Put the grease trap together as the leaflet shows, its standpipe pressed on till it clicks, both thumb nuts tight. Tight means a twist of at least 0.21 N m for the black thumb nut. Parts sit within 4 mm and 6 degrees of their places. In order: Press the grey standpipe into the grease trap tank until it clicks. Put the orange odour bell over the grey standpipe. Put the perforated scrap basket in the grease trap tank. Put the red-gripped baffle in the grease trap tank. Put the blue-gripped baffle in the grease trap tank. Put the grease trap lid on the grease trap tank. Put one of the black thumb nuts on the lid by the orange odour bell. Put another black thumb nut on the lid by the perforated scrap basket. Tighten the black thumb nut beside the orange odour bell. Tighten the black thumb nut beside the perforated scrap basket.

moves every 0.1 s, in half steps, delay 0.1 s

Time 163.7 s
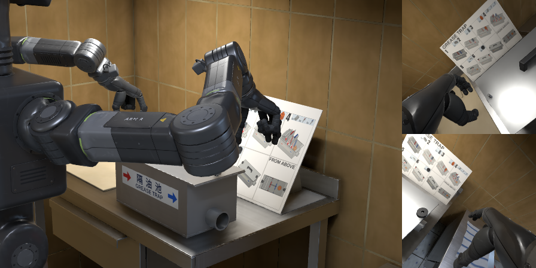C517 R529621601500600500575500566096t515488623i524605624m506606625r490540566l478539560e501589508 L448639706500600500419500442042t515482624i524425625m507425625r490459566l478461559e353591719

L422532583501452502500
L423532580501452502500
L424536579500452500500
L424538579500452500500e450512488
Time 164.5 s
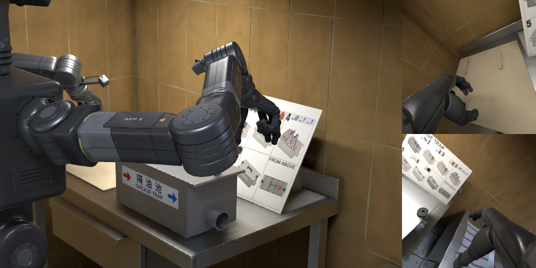C517 R529621601500600500575500566096t515488623i524605624m506606625r490540566l478539560e501590508 L417654738500600500474500403042t515482624i524425625m507425625r490459566l478461559e331598715

L436546568500444500500
L441550564500452500500
L447552556501468502500
L457554545503484501500
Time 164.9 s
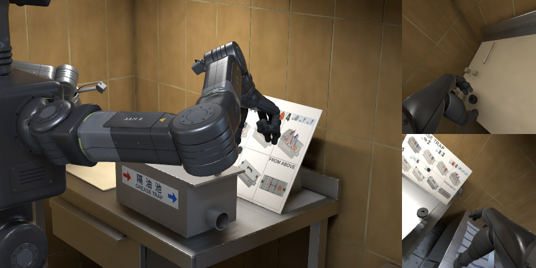C517 R529621601500600500575500566096t515488623i524605624m506606625r490540566l478539560e501590508 L403663752500600499511499401042t515482624i524425625m507425625r490459566l478461559e329601714

L468552532e493506497
L483542518e500502500
L494528506500500500500
hold
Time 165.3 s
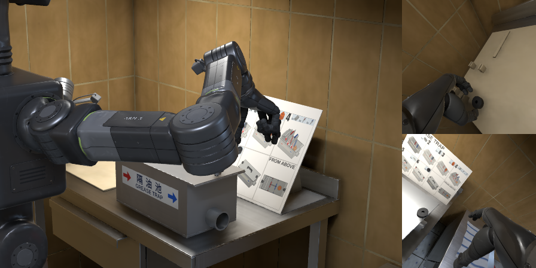C517 R529621601500600500575500566096t515488623i524605624m506606625r490540566l478539560e501590508 L396675760500600500518500402042t515482624i524425625m507425625r490459566l478461559e328603714

hold
hold
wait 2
L500500500
L502500499
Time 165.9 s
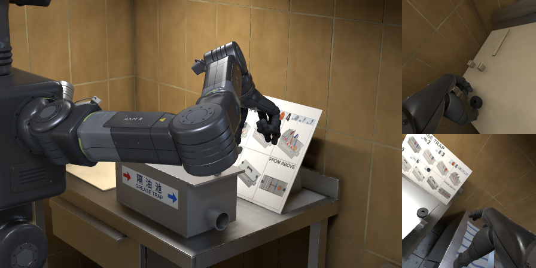C517 R529621601500600500575500566096t515488623i524605624m506606625r490540566l478539560e501590508 L396676759500600500518500402042t515482624i524425625m507425625r490459566l478461559e328603714

L503500498
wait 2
L500498500
Rt500501500i500497501m500499500 Lm500501500
R495500508500494500500t500506501i500490501m500493500 L500510500
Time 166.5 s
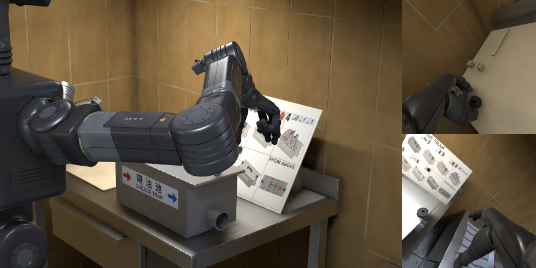C517 R529621601500600500575500566096t515488623i524605624m506606625r490540566l478539560e501590508 L397676759500600500518500402042t515482624i524425625m507425625r490459566l478461559e328603714

R489502516500486500500t500512501i500486501m500488500 L500524500t500499500i500501500
R479506531500476500500t500514501i500488500m500488500 L499532498t500496500i500502500m500501500
R473508545500468500500t500512500i500490500m500488500 L502526499t500499500i500501500
R467508553500460500500t500511500i500489500m500488500 L500516500t500494500i500506500m500506500
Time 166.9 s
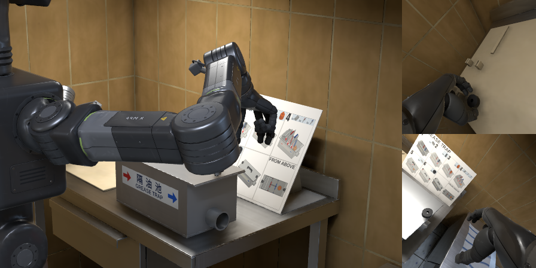C517 R526622606500600500567500574076t515501624i524590626m506594625r490540566l478539560e502589511 L397681759500600500518500402039t515480624i524426625m507426625r490459566l478461559e330605714

R465510557500458500500t500513500i500489500m500488500 Li500505500m500505500
R463510558500456500500t500513500i500490500m500488500 Li500505500m500505500
R463510558502456499500t500504500i500495500m500495500 Lt500496500i500505500m500505500
R467510553503456501500t500503500i500496500m500495500 Lt500496500m500505500
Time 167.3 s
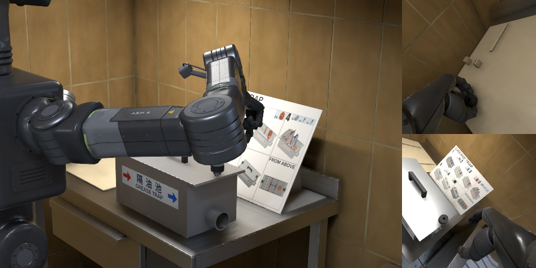C517 R519624617500600499542501591048t515515624i524578626m506579625r490540566l478539560e506587519 L397682759500600500518500402029t515475624i524432625m507431625r490459566l478461559e330605714

R469512549501458502500t500498500i500499500m500499500e516490537 Lt500499500i500501500m500501500
R474516542501462502500t500504499i500497499m500497499r500500499l501500499 Lt500493498i499502499m500502499r500500499
R479520534502468499500t500502500i500499500m501498500l501500500 Lt501488497i499504499m499504498r500500497l501500497
R482536525502478499500t500503500i500498500 Lt501485496i499506498m499506497
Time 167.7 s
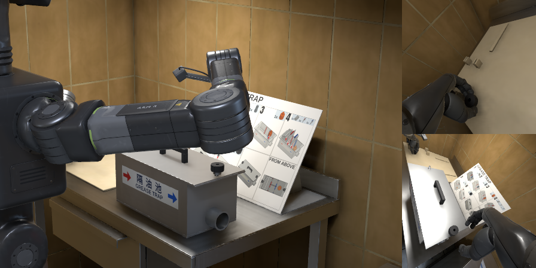C517 R513627627500600500515500599044t515517624i524574625m506576625r490540566l479539559e509586526 L397682760500600500518500402026t515474624i524433625m507433625r490459565l478461559e330605714

R486552520t500499500i500501500m500500501 Lt501487496r500500497
R491554512t500501500 L501484497t501487497i499508498m500507498r500500497l501500498
R496544505 L501464497l501500498
R497528499 L502434499r500500497l500500498
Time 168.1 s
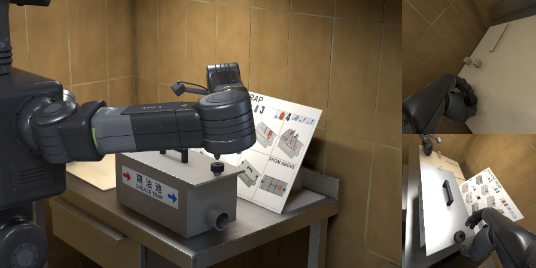C517 R510635631501600500508500600043t515517624i524575625m506576626r490540566l479539560e510588529 L397682759500600500518500402025t515473624i524433625m506433625r490460562l479461556e330605714

R498510497500500500500 L499410498r500500497l500500498
R500500496 L501392497
L501388494r500499497l500499498
L509386488
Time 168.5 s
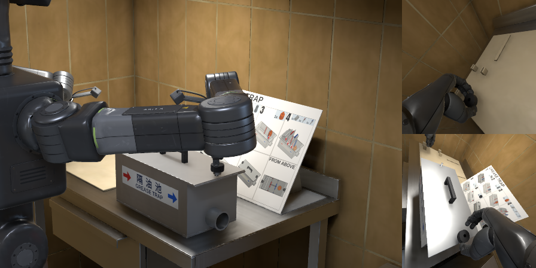C517 R510639631501600500508500600042t515518624i524575625m506576626r490540566l479539560e511590529 L397663759500600500518500402025t515473624i524434625m506434625r490460559l479461553e326601713

L515386482e505474504
Re499498498 L526394470500502500500e518470506
L538404458500504500500r499499499l500499499
L551424441499508503500
